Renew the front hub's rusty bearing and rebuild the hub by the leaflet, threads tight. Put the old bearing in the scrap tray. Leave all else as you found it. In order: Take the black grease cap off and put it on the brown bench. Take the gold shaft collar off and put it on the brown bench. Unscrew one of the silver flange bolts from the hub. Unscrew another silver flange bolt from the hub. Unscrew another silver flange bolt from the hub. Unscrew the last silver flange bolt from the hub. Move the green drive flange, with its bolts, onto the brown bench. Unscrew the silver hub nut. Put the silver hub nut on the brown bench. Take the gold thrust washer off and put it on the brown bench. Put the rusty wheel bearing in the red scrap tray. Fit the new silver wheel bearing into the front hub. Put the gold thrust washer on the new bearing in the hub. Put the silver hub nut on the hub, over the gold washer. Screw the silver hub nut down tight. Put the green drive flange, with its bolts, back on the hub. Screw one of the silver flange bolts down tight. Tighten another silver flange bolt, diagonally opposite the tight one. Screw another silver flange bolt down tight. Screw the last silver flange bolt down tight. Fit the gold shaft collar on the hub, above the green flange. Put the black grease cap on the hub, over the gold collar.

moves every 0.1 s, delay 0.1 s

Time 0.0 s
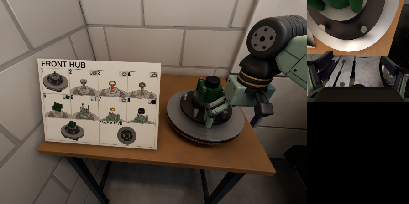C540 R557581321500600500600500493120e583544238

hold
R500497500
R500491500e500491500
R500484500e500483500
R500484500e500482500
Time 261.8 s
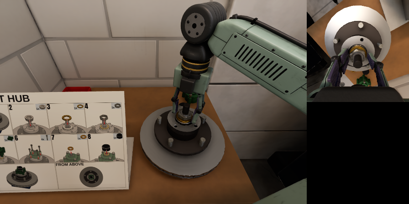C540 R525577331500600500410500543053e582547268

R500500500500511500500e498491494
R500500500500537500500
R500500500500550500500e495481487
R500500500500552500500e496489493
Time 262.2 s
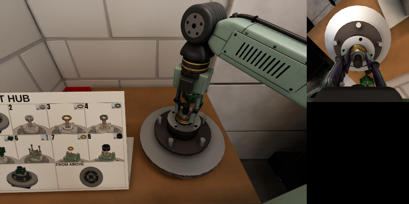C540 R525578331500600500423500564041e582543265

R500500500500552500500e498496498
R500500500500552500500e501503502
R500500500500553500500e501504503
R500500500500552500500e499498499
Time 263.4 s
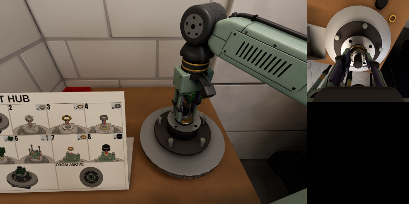C540 R525578331500600500599500517040e581541263

R500500499500552500500e501503502
R500500499500553500500e501502501
R500500499500552501500e500500500
R500500499500549501500e501504502
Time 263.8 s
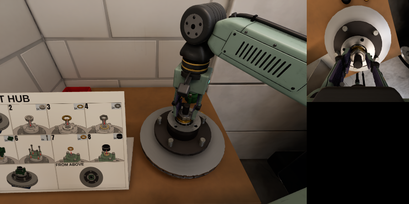C540 R526578331500600500583500445040e581541264

R499500499500532500500e502506504
R500500500500514500500
hold
hold
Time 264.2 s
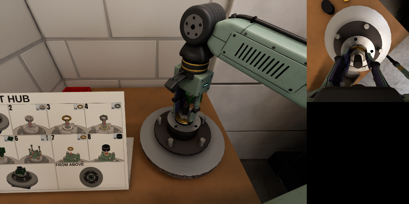C540 R525578331500600500560500420043e581543265

R500500499500504501511
hold
hold
hold
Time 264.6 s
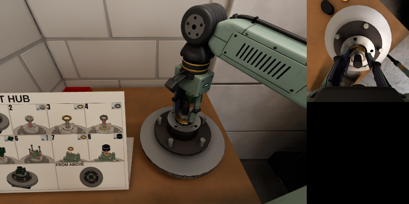C540 R525578331500600500558500418050e582543265

hold
hold
R500492500
R500479500
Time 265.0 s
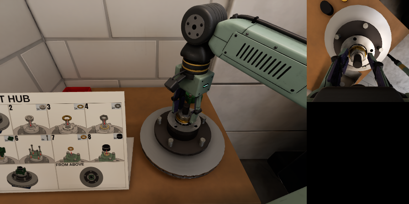C540 R526578331500600500557500418054e581543264

R500470502
R501467504500499500500
R504474511499496500534e493496516
R508484523500492499500
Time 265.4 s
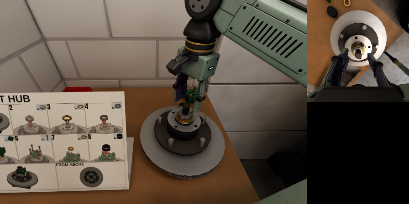C540 R526565332500600500558500418054e579539266

R513494535500488499500
R517497545500485500500
R518499550500484500500
R519500552501483499500e486505535
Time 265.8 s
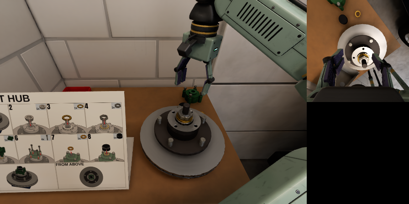C540 R532562347499600499571500430083e576541278

R520501553501482499500e483501532
R520500552501482499500e480498531
R519502552501482499500e477499532
R518506550501482499500e476502532
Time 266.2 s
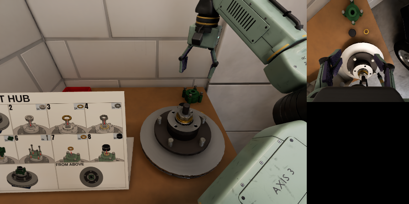C540 R540562369499600499587500450088e569542292

R518511548502481499500e477506531
R516516543502481499500e479508527
R515522538502481499500
R513528534501480499500
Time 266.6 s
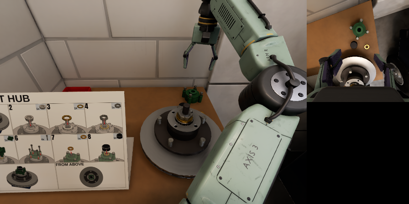C540 R547566388499600499597501475088e559543306

R511534529501480499500
R509539524501481499500
R507544517501481499500
R504550512501481499500e511524501
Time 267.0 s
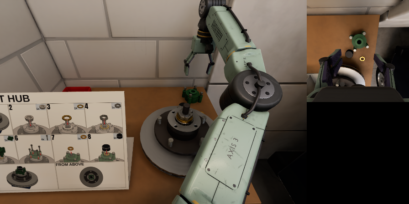C540 R551581399499600499600501502088e554551314

R503550507501483500500e514522498
R501542504501486500500
R501529501501491500500
R500513500
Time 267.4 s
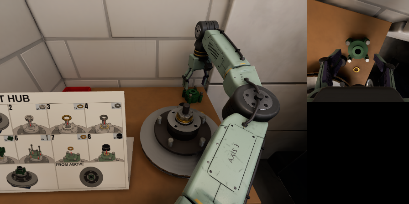C540 R552600401500600500597500525088e558560314

hold
R500499500500500500500
R500500500
hold
hold
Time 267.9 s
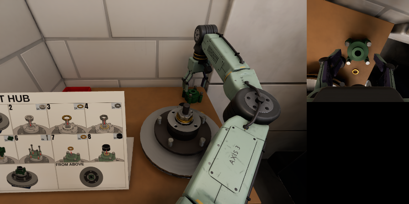C540 R552601401500600500596500527088e559562314

R500508500
R500516500500499500500
R500520500
R500520500500499500500
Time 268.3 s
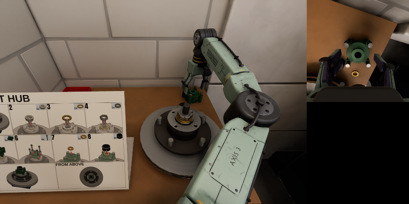C540 R552606401500600500596500528088e560564313

R500519500
R500518500500499500500
R500511500
R500504500
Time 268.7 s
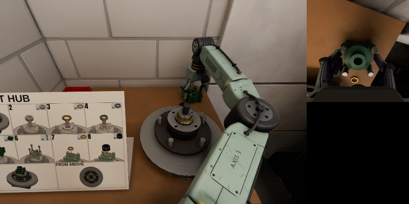C540 R552614401500600500596500529088e562569313

hold
R500500500500500500469
hold
hold
hold
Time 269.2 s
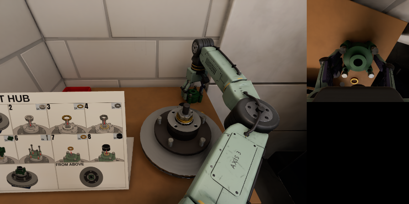C540 R552614401500600500596500529085e562569313

hold
hold
hold
hold
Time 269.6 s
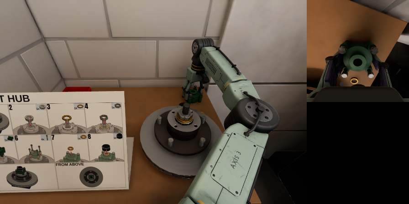C540 R552614401500600500596500529071e562569313

hold
hold
R500487500500499500500
R500473500500498500500e495483500
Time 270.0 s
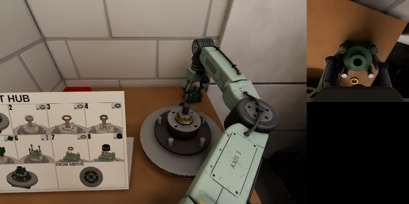C540 R552614401500600500596500529071e562569313

R499455499501493500500e492473502
R498443497500487500500
R497439494500483500500
R496441490500482500500
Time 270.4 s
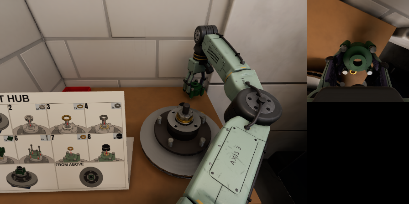C540 R552599401500600500592500539071e559561314

R495445485500482500500
R493448481500481500500e497474489
R491454477500481500500e502476485
R490457473500481500500e505477482
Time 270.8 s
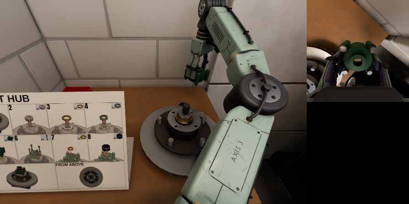C540 R550576395500600500578500562071e556550312

R489462468500481500500e509477477
R487466464500481500500e512476472
R485471459500481500500e514478469
R483476456499481500500e514481467
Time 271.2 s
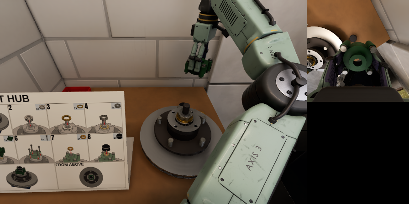C540 R545561382500600501558499582071e560540302

R482481451499481500500e516486466
R481485449499481501500e517490465
R481490447499482501500e518495465
R481494448499483501500e517499468
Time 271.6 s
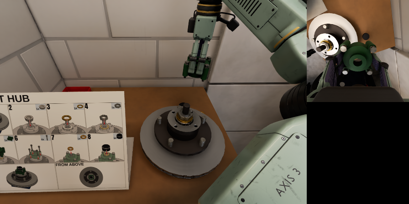C540 R537554363501600501533499595071e567534288

R481497448499484501500e515501470
R481498450499485501500e513503473
R484500457499488500500e511504479
R488502467499491500500e509506485
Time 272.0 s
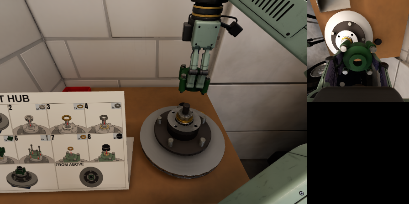C540 R529553341500600501509499600071e574534275

R493508479499494501500e508508490
R496513489499497501500e507509494
R499509495499499501500e505506497
Re502503499
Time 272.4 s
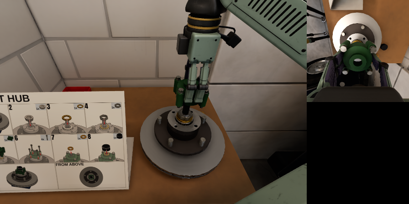C540 R525557331500600500499500600071e577537270

R500497500
hold
hold
hold
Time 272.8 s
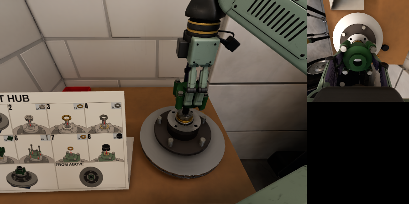C540 R526558331500600500499500600071e578538270

R499510499
R499521499e507511497
R500521500e506510497
R501515500e505508498
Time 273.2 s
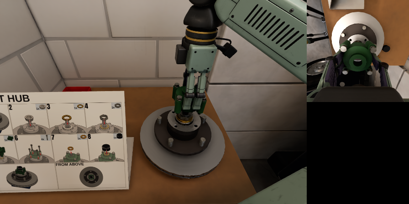C540 R525563331500600500499500600071e579541269

R500509500e503505499
R500506499e502503499
R500505500e502503499
R500506500e502504500
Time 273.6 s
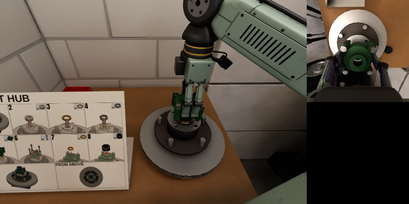C540 R525569331500600500499500600071e581544269

R500507500e502504499
R500508499e502504499
R500506499e502503499
R500504499e501502499
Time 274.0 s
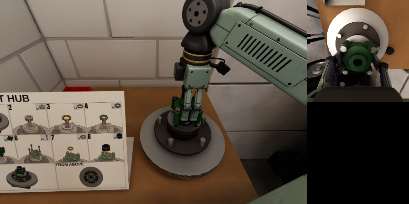C540 R525573331500600500499500600071e582546268

R500503500e501502499
R500503500e501502500
R500502500e501502500
R500502500e501501500
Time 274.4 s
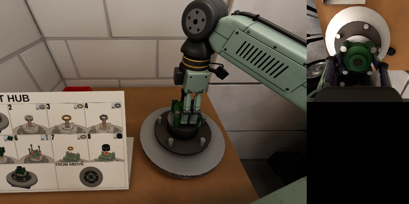C540 R525576331500600500499500600071e582547268

R500501499e501501499
R500501499e500500499
hold
hold
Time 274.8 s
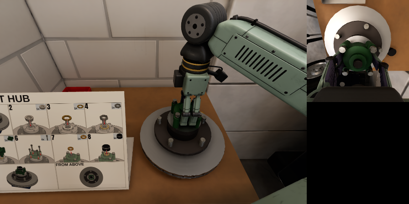C540 R525578331500600500499500600071e583548268

hold
R500499500
R500500500500500500513
hold
hold
